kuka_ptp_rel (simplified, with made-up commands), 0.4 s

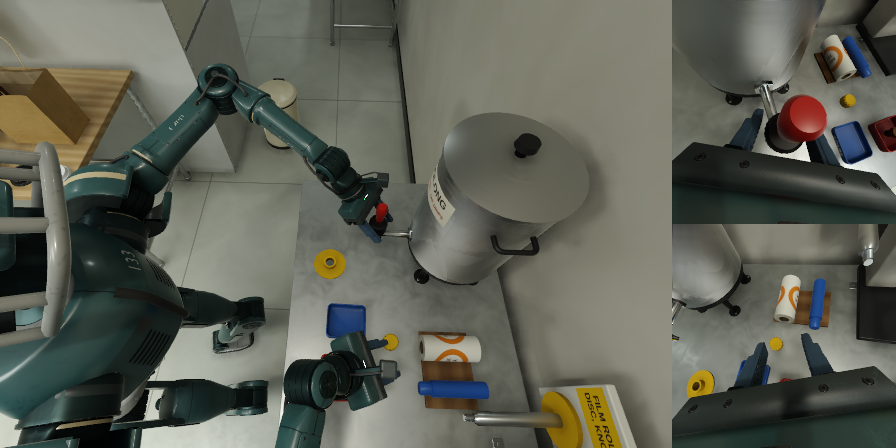R joints 106 45 -103 117 -121 65 72, 533 -132 189, 67 12 -73, 18 -98 0, 48. L joints 108 48 -114 98 -88 36 12, 592 164 161, 53 -42 -73, -62 -79 0, 57. Torso joints 335. Base. Camera 421 -180 839, 8 48 -87, 99 -14 1

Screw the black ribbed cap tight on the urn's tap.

R: PTP_REL {A1 0.08, A2 0.00, A3 0.04, A4 0.01, A5 0.10, A6 0.05, A7 -0.04}
L: PTP_REL {A1 4.52, A2 -7.19, A3 -4.66, A4 5.31, A5 -25.38, A6 13.34, A7 51.35}
